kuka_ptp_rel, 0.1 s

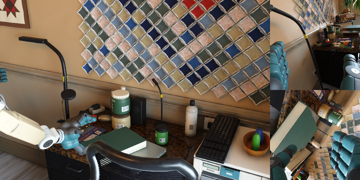R joints -53 72 112 -84 -24 123, 334 -582 979, 91 -10 -39, 40 45 80, 99, tips 0 -65 181, 43 60 184, 14 60 184, -14 60 184, -43 60 184. L joints 18 39 50 128 -78 -25, 586 353 996, 51 -85 -7, -85 -49 -21, 156, tips 0 97 180, 43 -93 183, 14 -93 183, -14 -93 183, -43 -93 183. Torso joints 621. Camera -656 -1390 1716, 81 45 -38, 48 -88 -1

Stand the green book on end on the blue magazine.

R: PTP_REL {A1 0.75, A2 -4.77, A3 0.42, A4 0.97, A5 -0.52, A6 -2.49}
R: GRIP(94.4)
R: SET_thumb({thumb_x 0.0, thumb_y -5.5, thumb_z -0.1})
L: PTP_REL {A1 0.07, A2 -0.02, A3 -0.10, A4 -0.04, A5 -0.03, A6 -0.01}
